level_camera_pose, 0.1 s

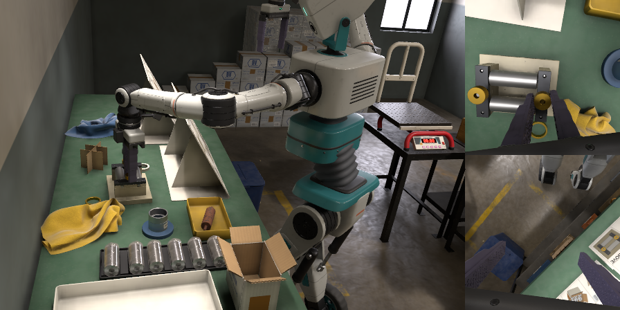R 188 372 1820, 0 100 0, -67 0 -74, 128. L -255 680 1225, 1 100 0, 51 0 -86, 28. Base. Camera 769, 4 43 90, 100 -9 0
R547593705500600500433500426128 L436670556501600500551500414028 B500500500

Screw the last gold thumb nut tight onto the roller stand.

L436670556501600500515500401039
